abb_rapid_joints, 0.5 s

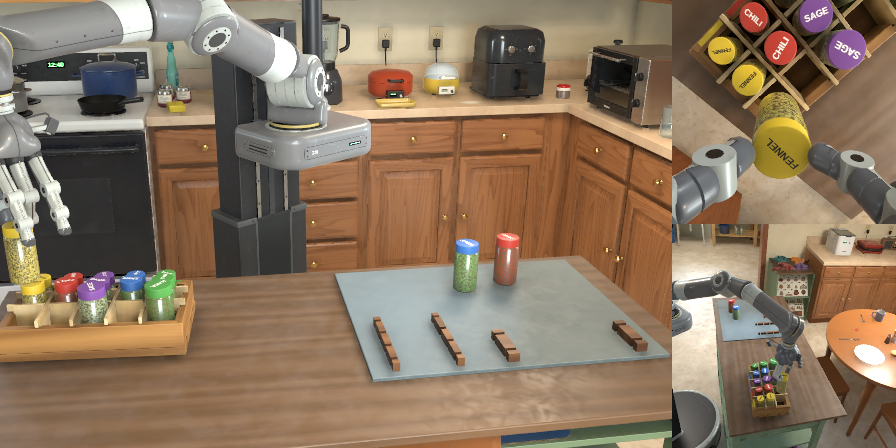R joints 63 61 -45 46 9 102 -133, 208 -717 245, 4 2 -100, 99 13 5, 38, tips 0 -33 175, 30 95 176, 0 28 177, -30 94 176. Torso joints 885. Base. Camera 1414 -1100 660, -69 63 -35, 67 74 0
MoveAbsJ [62.7,61.0,-45.1,46.3,9.2,102.1,-133.1], vmax, fine, tool0;
g_MoveTo 38.0;
Set_thumb [0.0,-33.5,175.2];
Set_index [30.3,95.2,175.9];
Set_middle [0.0,27.8,177.3];
Set_ring [-30.3,94.4,176.2];
Set_torso [885.4];
Set_base [0.0,0.0,0.0];

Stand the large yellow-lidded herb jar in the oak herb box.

MoveAbsJ [63.7,62.2,-44.6,44.8,10.1,101.2,-132.6], vmax, fine, tool0;
g_MoveTo 23.0;
Set_thumb [0.0,-19.2,171.2];
Set_index [30.3,94.9,176.1];
Set_middle [0.0,6.3,169.8];
Set_base [-0.1,0.0,0.0];
